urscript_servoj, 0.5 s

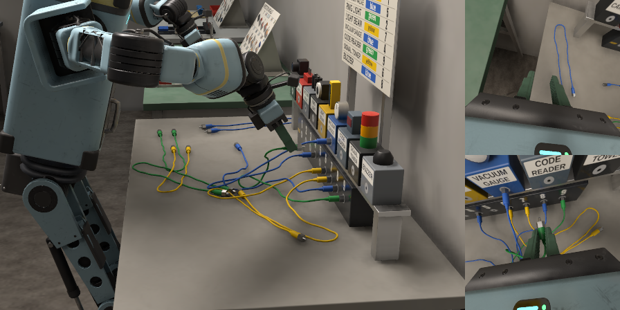R joints 117 68 -114 118 -118 57 55, 505 -339 155, 53 3 -85, 7 -100 1, 13. L joints 114 102 -101 141 -116 64 45, 365 416 197, 57 1 -82, 2 -100 0, 33. Torso joints 488. Base. Camera 247 -1784 649, 8 94 -33, 100 -9 0
servoj([2.0428, 1.1919, -1.9845, 2.0543, -2.0579, 0.9862, 0.9589]) # right
rq_move(225) # right
servoj([1.9866, 1.7797, -1.7629, 2.4547, -2.0320, 1.1248, 0.7911]) # left
rq_move(179) # left
set_torso([0.488])
set_base([0.000, 0.000, 0.0000])

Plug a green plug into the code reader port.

servoj([1.9907, 1.0636, -1.9577, 1.7763, -1.9759, 0.9253, 0.8714]) # right
rq_move(255) # right
servoj([1.9887, 1.7815, -1.7598, 2.4571, -2.0292, 1.1278, 0.7903]) # left
set_torso([0.487])
